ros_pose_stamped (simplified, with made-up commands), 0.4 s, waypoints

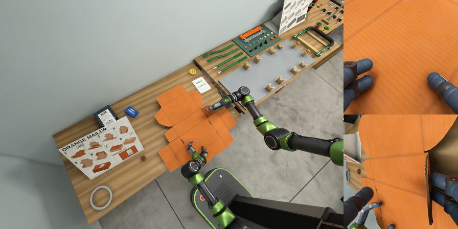R 614 -219 934, 37 70 -61, 0 -66 -75, 71, tips 0 -43 145, 12 44 147, -12 45 147. L 501 0 845, 54 -59 -59, -83 -51 -24, 68, tips 0 43 145, 12 -43 147, -12 -42 146. Base. Camera 480 323 1885, 27 -31 -91, -69 -73 5
right_pose: {position: {x: 0.6136, y: -0.2191, z: 0.9337}, orientation: {x: -0.893, y: 0.080, z: -0.173, w: 0.407}}
right_gripper: {position: 0.0706}
right_thumb: {thumb_x: 0.0000, thumb_y: -0.0434, thumb_z: 0.1451}
right_index: {index_x: 0.0115, index_y: 0.0439, index_z: 0.1466}
right_middle: {middle_x: -0.0115, middle_y: 0.0446, middle_z: 0.1469}
left_pose: {position: {x: 0.5012, y: 0.0004, z: 0.8451}, orientation: {x: 0.752, y: -0.482, z: 0.435, w: 0.116}}
left_gripper: {position: 0.0684}
left_thumb: {thumb_x: 0.0000, thumb_y: 0.0428, thumb_z: 0.1452}
left_index: {index_x: 0.0115, index_y: -0.0429, index_z: 0.1465}
left_middle: {middle_x: -0.0115, middle_y: -0.0424, middle_z: 0.1463}
base: {forward: 0.0000, left: 0.0000, turn_left: 0.000}

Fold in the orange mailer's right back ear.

right_pose: {position: {x: 0.6359, y: -0.1400, z: 0.9274}, orientation: {x: -0.938, y: 0.149, z: -0.105, w: 0.294}}
right_gripper: {position: 0.0696}
right_thumb: {thumb_x: 0.0000, thumb_y: -0.0436, thumb_z: 0.1452}
right_index: {index_x: 0.0115, index_y: 0.0428, index_z: 0.1466}
right_middle: {middle_x: -0.0115, middle_y: 0.0426, middle_z: 0.1469}
left_pose: {position: {x: 0.5003, y: 0.0008, z: 0.8361}, orientation: {x: 0.754, y: -0.483, z: 0.430, w: 0.111}}
left_gripper: {position: 0.0785}
left_thumb: {thumb_x: 0.0000, thumb_y: 0.0524, thumb_z: 0.1452}
left_index: {index_x: 0.0115, index_y: -0.0439, index_z: 0.1467}
left_middle: {middle_x: -0.0115, middle_y: -0.0422, middle_z: 0.1467}
base: {forward: 0.0000, left: 0.0002, turn_left: 0.000}
